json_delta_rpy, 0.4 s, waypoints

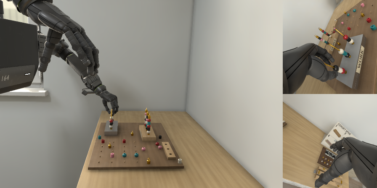R 434 -307 378, 0 0 -100, 100 0 0, 81, tips 13 -10 103, 18 89 104, 3 90 105, -11 90 102, -24 88 86. L 365 384 93, 24 6 -97, -85 49 -18, 22, tips 12 -22 104, 20 -56 106, 5 -57 105, -8 -34 55, -18 -32 50. Base. Camera 608 -711 416, -8 98 -20, 100 9 3

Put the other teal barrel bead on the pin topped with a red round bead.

{"right": {"position": {"x": -0.2, "y": -0.2, "z": 0.1}, "thumb": {"thumb_x": 0.0, "thumb_y": 0.1, "thumb_z": 0.0}}, "left": {"position": {"x": -0.2, "y": 0.2, "z": 75.3}, "rotation": {"roll": 0.0, "pitch": 0.0, "yaw": 0.1}, "thumb": {"thumb_x": 0.1, "thumb_y": 0.1, "thumb_z": 0.0}, "index": {"index_x": 0.0, "index_y": -0.1, "index_z": 0.0}, "middle": {"middle_x": 0.0, "middle_y": -0.1, "middle_z": 0.0}, "ring": {"ring_x": 0.0, "ring_y": 0.1, "ring_z": 0.0}, "little": {"little_x": 0.2, "little_y": 0.0, "little_z": -0.2}}, "base": {"forward": -0.1, "left": 0.1, "turn_left": 0.0}}
